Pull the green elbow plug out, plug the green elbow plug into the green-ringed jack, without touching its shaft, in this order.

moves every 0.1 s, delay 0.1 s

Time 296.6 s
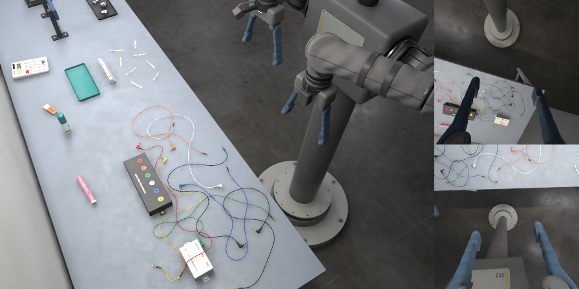C553 R533685474500600500439500579124e489641542 L558698410500600501562501422122e627632362

L467524476520488515460e527544476
L457532469525483520460
L451536465529480524460
L450538463531478526460
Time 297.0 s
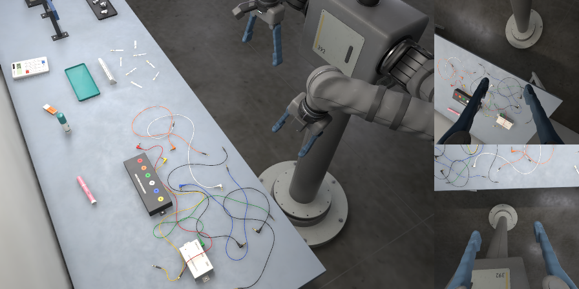C553 R533685474500600500439500579124e489641542 L547707402481596523570529435078e635643357

L451537463530476528460
L453537463529475528472
L455535464528473528500
L457535465527471527500e522546500
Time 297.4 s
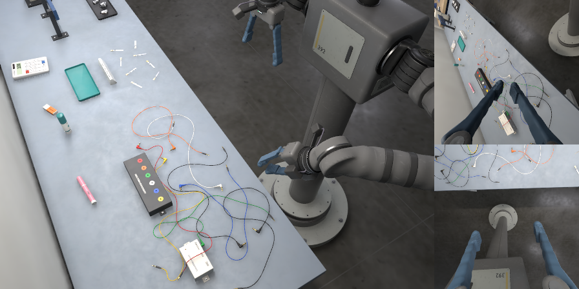C553 R533685474500600500439500579124e489641542 L530720390445572543567568472016e647666351

L459533467524468526500
L461531469522466524500
L463529472520464522500
L464529474519461520500e488553505
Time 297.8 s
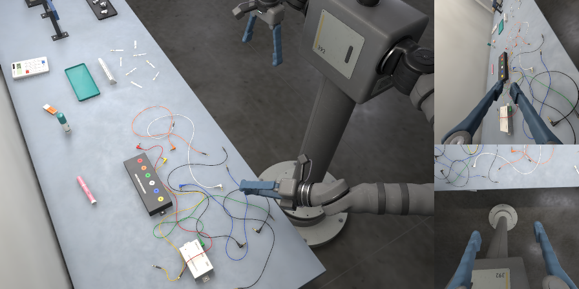C553 R533685474500600500439500579124e489641542 L515731379414539533546587516016e652681351

L468525477518459517500e478548505
L472522481517457514500
L477517485516455511500
L481514489516455508500
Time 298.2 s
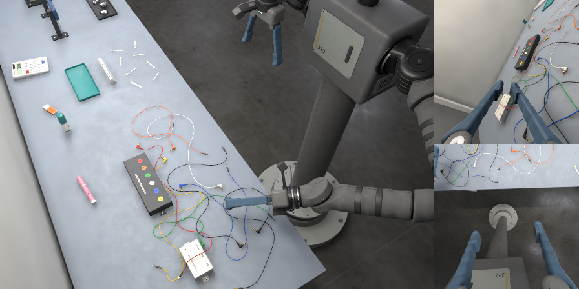C553 R533685474500600500439500579124e489641542 L504739371402518495513586549016e646697353

L484511493515454504500
L487509496515454502500
L490507499515454499500
L493505500515454497500
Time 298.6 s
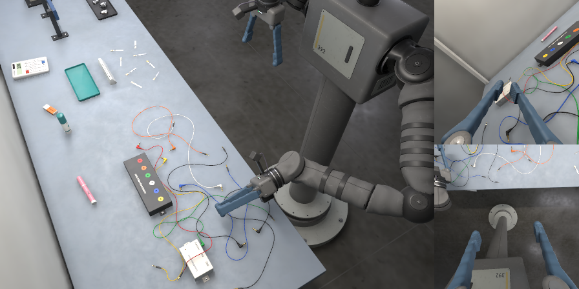C553 R533685474500600500439500579124e489641542 L499742368416518448478575562016e627713358

L495503502516455495500
L497502503516456494500
L500502504514462494500
L501502504511471495500
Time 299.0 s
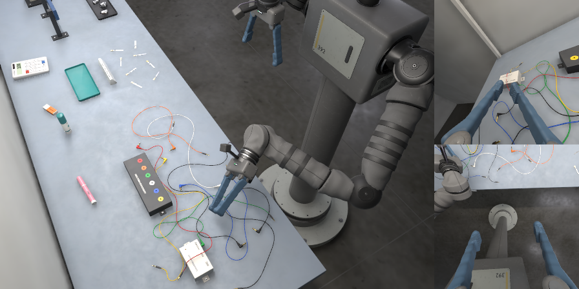C553 R533685474500600500439500579124e489641542 L497743367453534419451566556016e603733378

L502502503506482497500
hold
hold
L500500500500499500500
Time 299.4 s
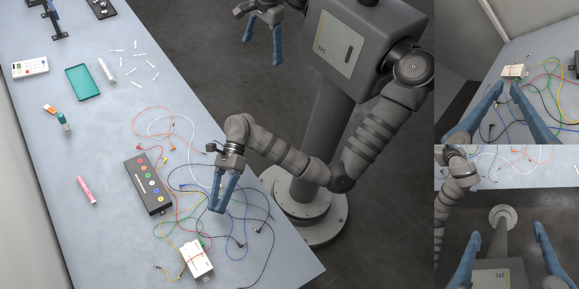C553 R533685474500600500439500579124e489641542 L497744368472542414442564550016e590739394

hold
hold
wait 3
L498505496497505494500
L496510492494510488500
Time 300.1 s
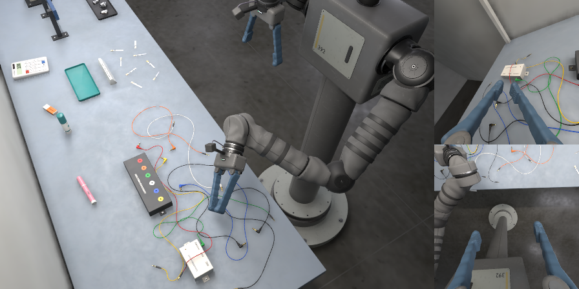C553 R533685474500600500439500579124e489641542 L497744368472542414442564550016e590739395

L494516486490516481500
L492520484488519477500
L492522482487520475500
L492523482487521475500
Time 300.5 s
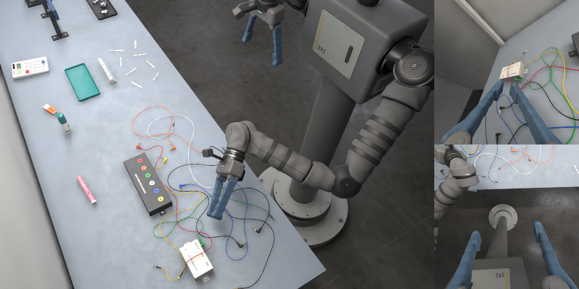C553 R533685474500600500439500579124e489641542 L495749365467539414463578550016e592734387

L492522482487521475500
L492522483488521475500
L494518485490517479500
L496514489493513484500
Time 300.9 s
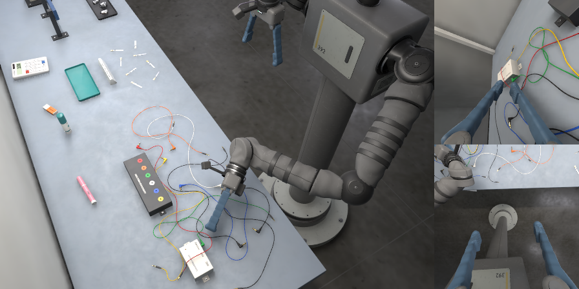C553 R533685474500600500439500579124e489641542 L492756359457537417501592540016e595725377

L497508494496508491500
hold
hold
hold
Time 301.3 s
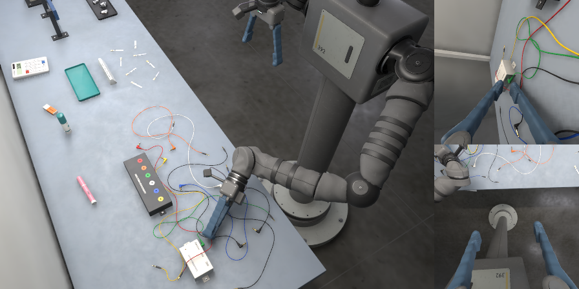C553 R533685474500600500439500579124e489641542 L491760356453537420518593532016e596721373

hold
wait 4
L496504496501500499500
L493507493
L490508491502500498500
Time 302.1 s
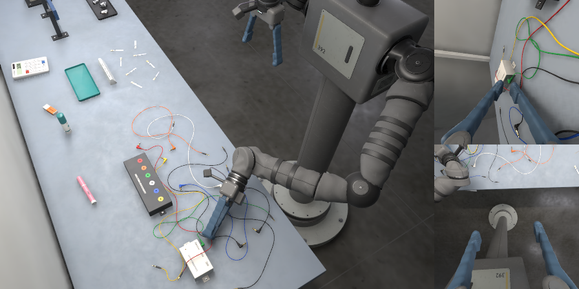C553 R533685474500600500439500579124e489641542 L491760355453538420519593533016e596721373

L491506492502501499500
L493502493504501503500
L495500495506500507500
L497498497508498513500
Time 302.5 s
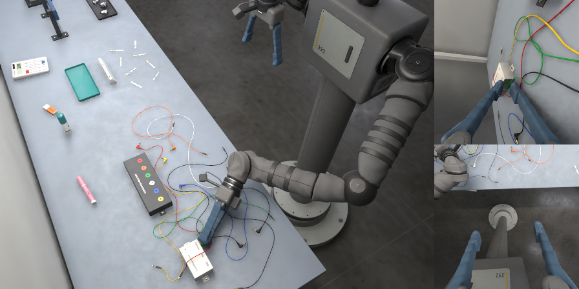C553 R533685474500600500439500579124e489641542 L488763353453540421520592535016e594719374

L498497498510496517500
L499498498512496520500
L501498499512496521496
L501500500513497521500
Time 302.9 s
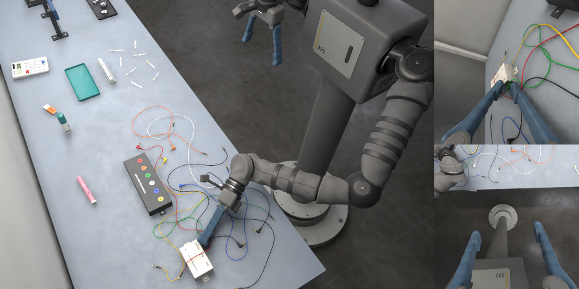C553 R533685474500600500439500579124e489641542 L487762352448540424502589546016e597721372

L501500501513498521500
L500500501514498520500
L500500501514499520500
L500501501514499519500
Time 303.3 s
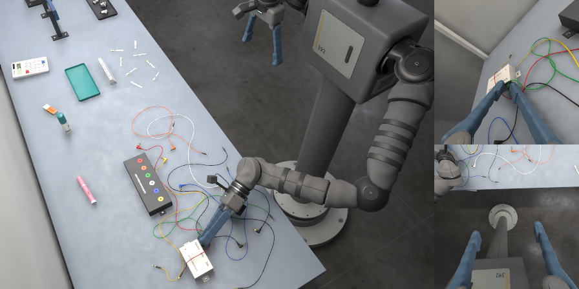C553 R533685474500600500439500579124e489641542 L487762352441538429479578559012e603723371

L500501501515500519500
L500500501516500518500
L500501500517500517500
L500501500518499517500
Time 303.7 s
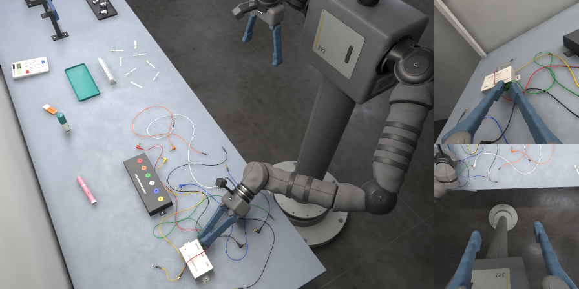C553 R533685474500600500439500579124e489641542 L487762352433536435463560571012e609725370

L500502500519499516500
L500502499520499513500
L501502498521499510500
L502502498522499506500
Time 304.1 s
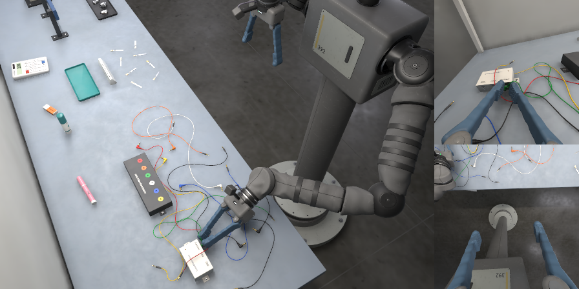C553 R533685474500600500439500579124e489641542 L487763353427536442453534581012e614727369

L502503497523499503500
L502503498522499497500
L503503498521499492500
L503503499519500487500
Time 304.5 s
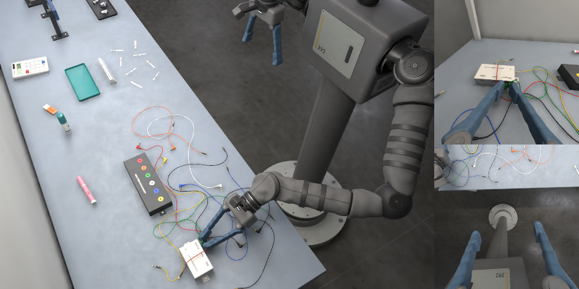C553 R533685474500600500439500579124e489641542 L488764352426547452450509586012e617724366

L503503500517500483500
L502503501514500480500
L502503501513500478500
L502504502512501477500
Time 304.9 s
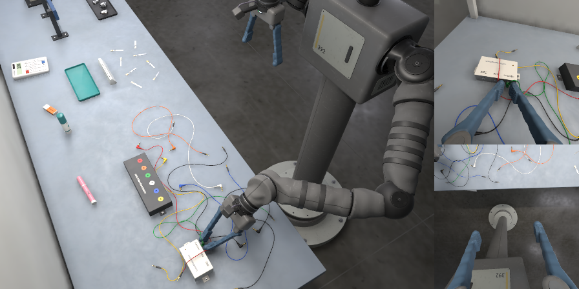C553 R533685474500600500439500579124e489641542 L489764352436568464450500587012e613716363

L502502502512501479500
L501501503508500485500
hold
L501500501501500497500
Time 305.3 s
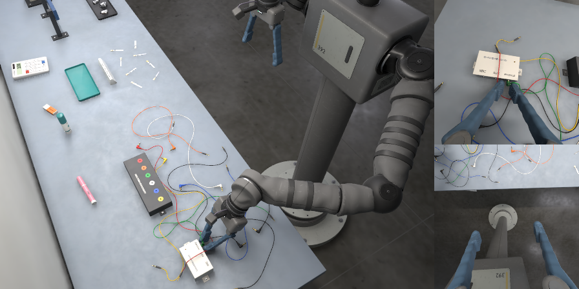C553 R533685474500600500439500579124e489641542 L489765352454585474451500587012e603709364

hold
hold
hold
hold
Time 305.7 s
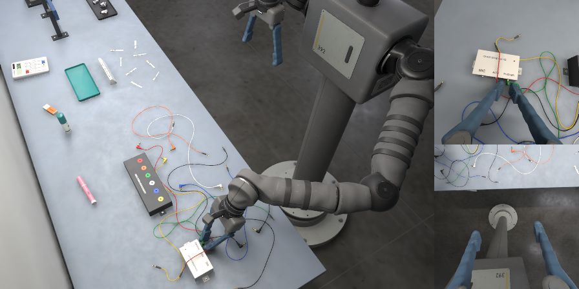C553 R533685474500600500439500579124e489641542 L489765352456586475451500587012e601708364

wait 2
L498502499
L497504499501499500500
L496504498
L496503498
L497501498
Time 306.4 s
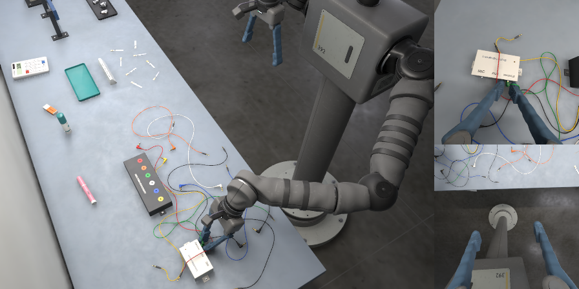C553 R533685474500600500439500579124e489641542 L489766352457587476450500587012e600708365

L497501498
hold
L497501498499500500494
L497501498499500500494
L497501498500500500494
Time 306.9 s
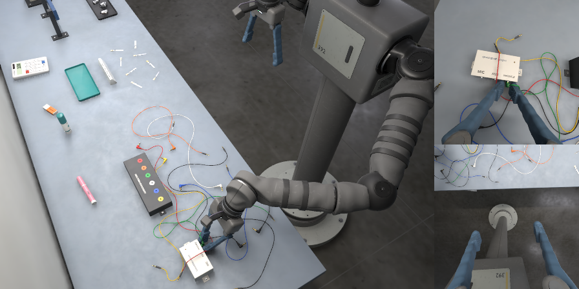C553 R533685474500600500439500579124e489641542 L488766352457587476450500587012e600708365

hold
L497501498500500500495
hold
hold
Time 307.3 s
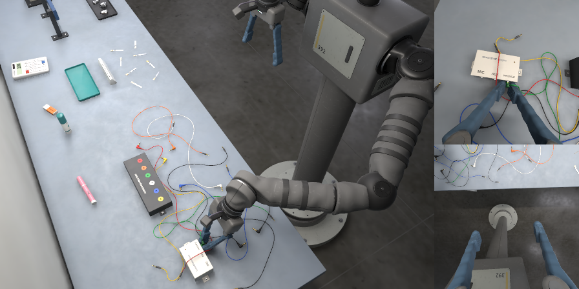C553 R533685474500600500439500579124e489641542 L488766352457587475450500587006e600708365

hold
L497500498
hold
hold
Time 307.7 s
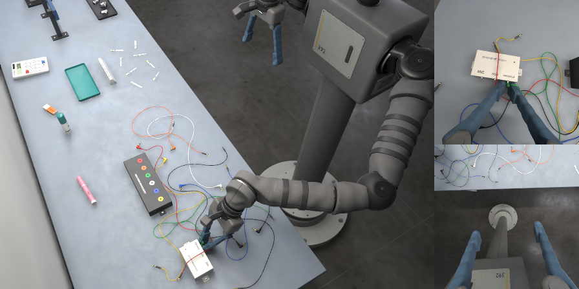C553 R533685474500600500439500579124e489641542 L488766352457587475450500587006e600708365

hold
hold
hold
hold
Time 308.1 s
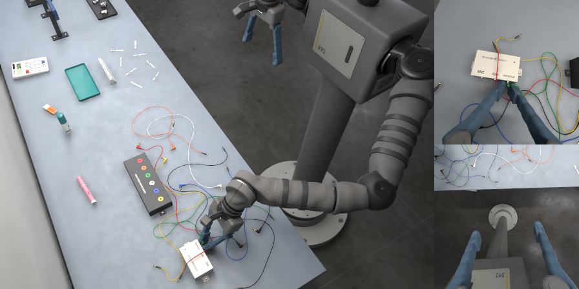C553 R533685474500600500439500579124e489641542 L488766352457587475450500587006e600708365

hold
hold
L500500500
L502500501
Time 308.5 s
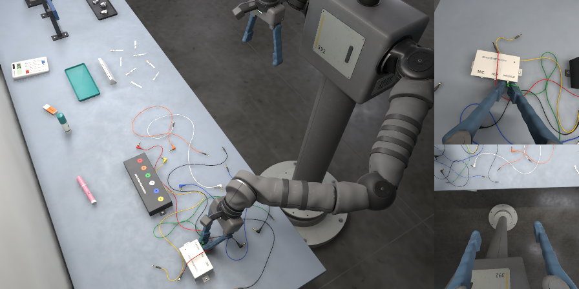C553 R533685474500600500439500579124e489641542 L488766352457587475450500587006e600708365

L503500502
L505500503
L507500505
L509500506
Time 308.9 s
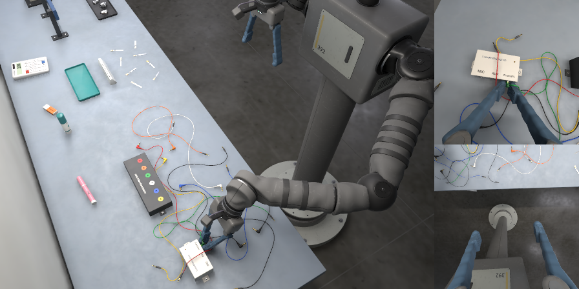C553 R533685474500600500439500579124e489641542 L489766352457587475450500587006e600709365

L511500506
L511499506
L509498505
L508496505501499501500
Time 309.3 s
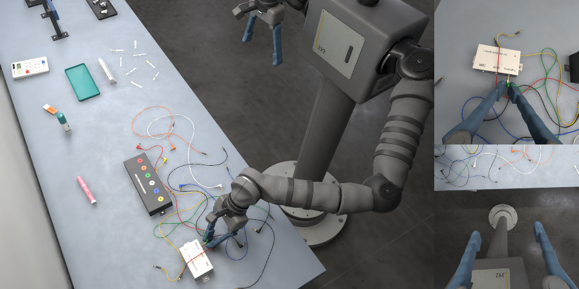C553 R533685474500600500439500579124e489641542 L492766354457587475450500587006e603709363

L504490505505497504500
L501484505509493508500
L495478508516487513500
L490476513522481515500
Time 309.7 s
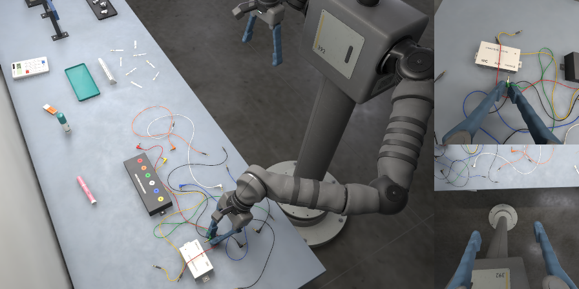C553 R533685474500600500439500579124e489641542 L494763356454586477447494585006e607708362

L483476519526477516500e505501499
L477477524528476516500
L470479531529476515500
L465481536530476514500
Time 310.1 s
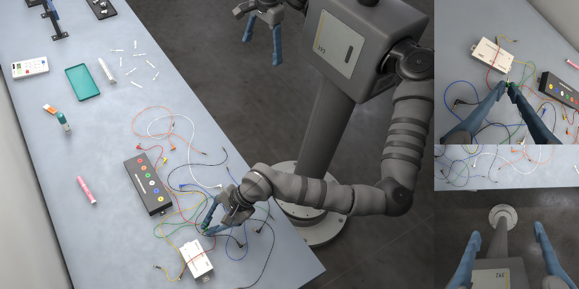C553 R533685474500600500439500579124e489641542 L489755361443581488433462563006e609709361

L460485541531476512500
L455488545531477511500
L452491547532478510500
L450493548532478509500
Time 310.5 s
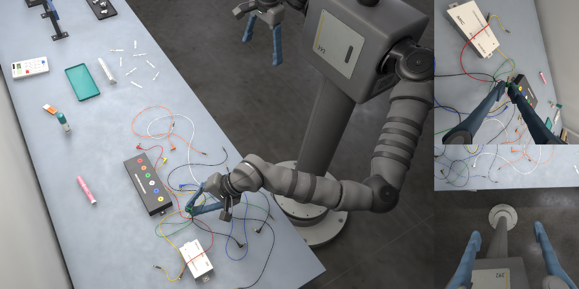C553 R533685474500600500439500579124e489641542 L476750375433574498428435523006e602713366

L451496548533478508500
L452498547534479506500
L455500543534479505500
L459502539535480504500
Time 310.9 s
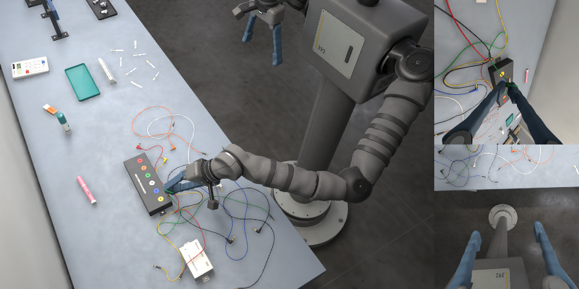C553 R533685474500600500439500579124e489641542 L458748391425566508434428477006e589719377

L464504534535480503500
L469505530535480502500
L475504524535480500500
L480504520535480499500
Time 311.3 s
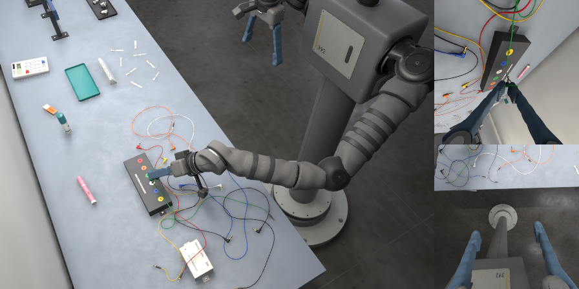C553 R533685474500600500439500579124e489641542 L445749404420558515447445435006e580723388

L485504514535481498500
L489504511535482498500
L493503507529485498500
L497502504522489498500
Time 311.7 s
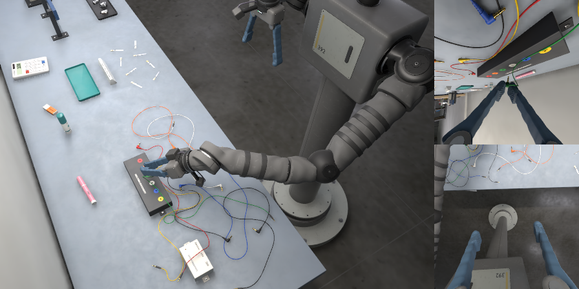C553 R533685474500600500439500579124e489641542 L439750409417552520465480408006e576726396

L498500501512493499500
hold
hold
L500500500500500500500
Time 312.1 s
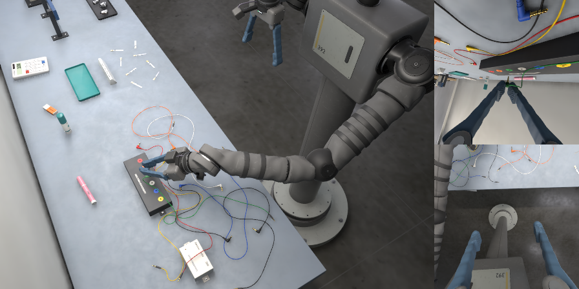C553 R533685474500600500439500579124e489641542 L438751410416549522475500403006e576728399

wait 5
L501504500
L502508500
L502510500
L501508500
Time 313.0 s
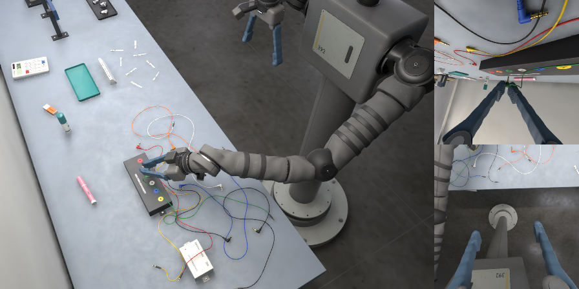C553 R533685474500600500439500579124e489641542 L438752411416549522475500403006e576729399

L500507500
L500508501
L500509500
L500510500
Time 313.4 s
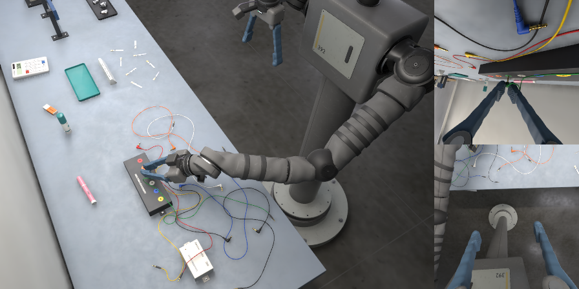C553 R533685474500600500439500579124e489641542 L438754410416549522475500403006e577730399

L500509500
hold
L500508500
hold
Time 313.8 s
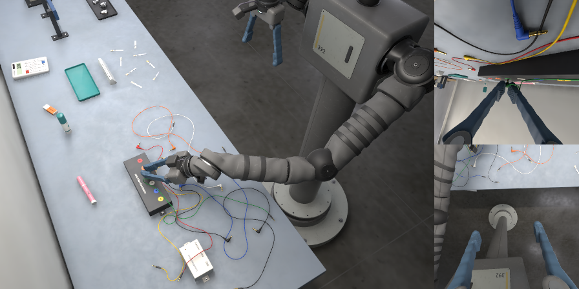C553 R533685474500600500439500579124e489641542 L438756410416549522475500403006e577730400

hold
L501505500
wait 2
L501507500
L501509500
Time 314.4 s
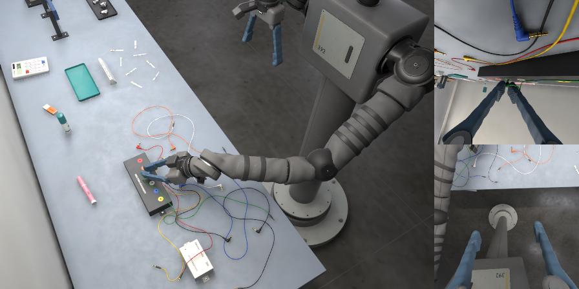C553 R533685474500600500439500579124e489641542 L438756410415549522475499403006e577730400

L501511500
L501512500
hold
L501511500
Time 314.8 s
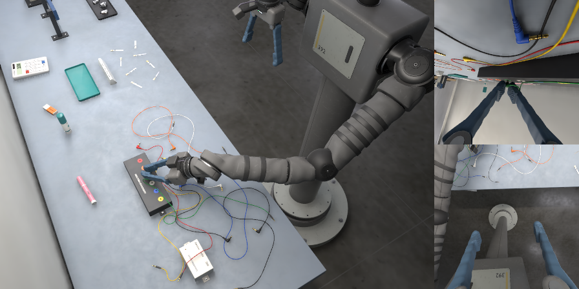C553 R533685474500600500439500579124e489641542 L438757410415548522475500403006e577731400

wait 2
L501505500
L500502500
L500500500
L500499500
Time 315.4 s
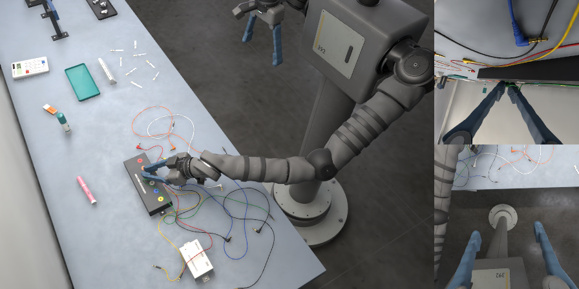C553 R533685474500600500439500579124e489641542 L438758411416549522475500403006e577731400

hold
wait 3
L500499500500500500514
hold
hold
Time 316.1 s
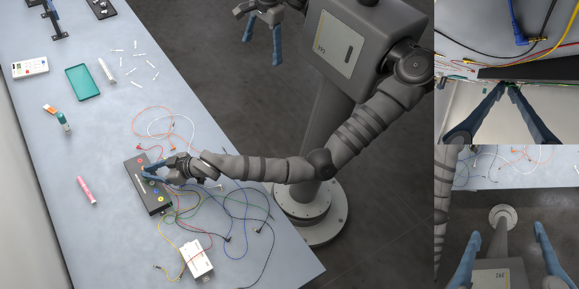C553 R533685474500600500439500579124e489641542 L438758411416549522475500403006e576730400

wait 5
L500500500
L500499500
hold
hold
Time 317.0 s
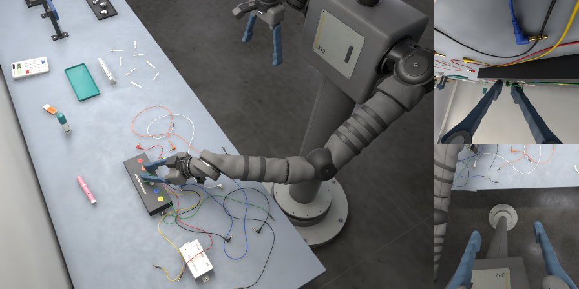C553 R533685474500600500439500579124e489641542 L438757411416549522475500403020e576730400

L500499500
hold
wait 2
L500493500
L501486500
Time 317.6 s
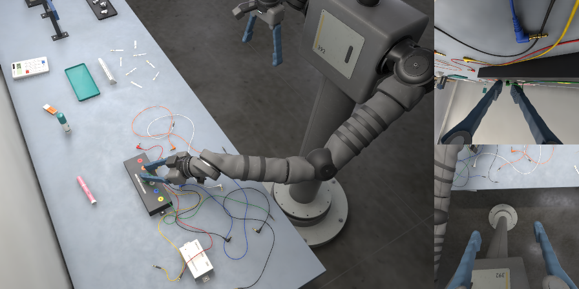C553 R533685474500600500439500579124e489641542 L438757411416549522475500403020e576730400

L504473500
L509464501
L517456503
L524456504
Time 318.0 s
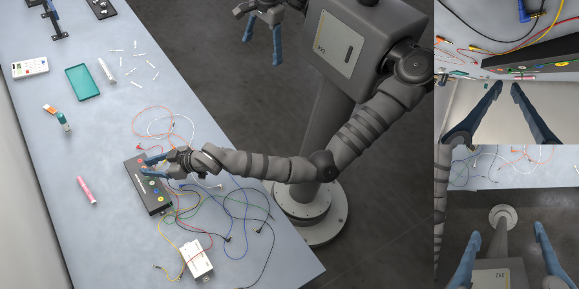C553 R533685474500600500439500579124e489641542 L440747411416549521475500403020e577729398

L526463504
L522473504
L514485503
hold
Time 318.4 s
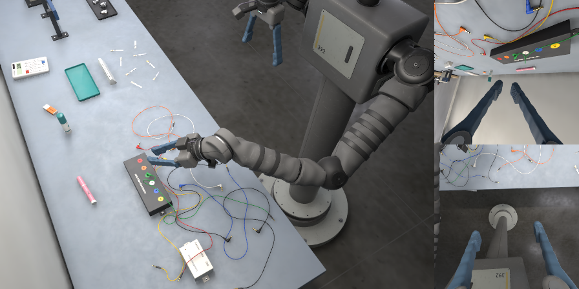C553 R533685474500600500439500579124e489641542 L448735412416549521475499403020e582729392

hold
hold
hold
hold
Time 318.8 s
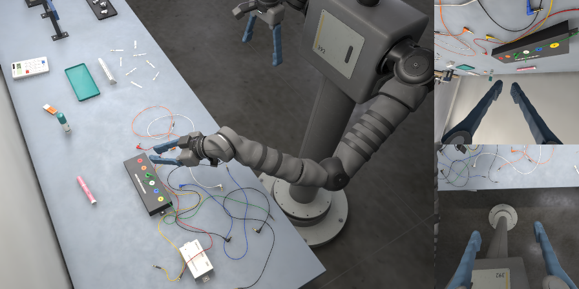C553 R533685474500600500439500579124e489641542 L449734412416549522475500403020e583729391

hold
hold
hold
hold
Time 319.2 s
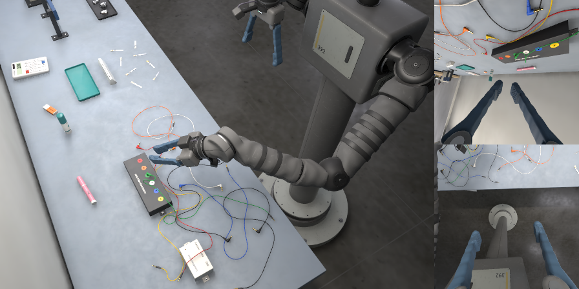C553 R533685474500600500439500579124e489641542 L449734412416549522475500403020e583729391

done
